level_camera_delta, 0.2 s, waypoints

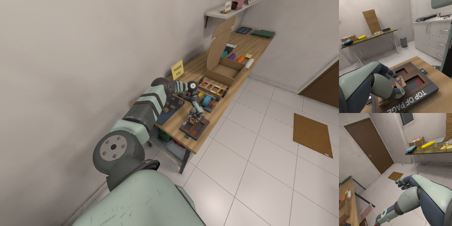R 455 236 16, 9 33 94, 95 24 -18, 81, tips 13 -10 103, 18 89 104, 3 90 105, -11 90 102. L 144 573 400, -33 83 -44, -79 1 61, 14, tips 12 -21 104, 13 -57 105, 6 -37 53, -8 -36 47. Base. Head 49 51. Camera 621, 0 78 62, 100 0 0

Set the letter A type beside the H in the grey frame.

R500500500 L501505501501501501486t502483495i502515495m500500500r500500500 B500500500
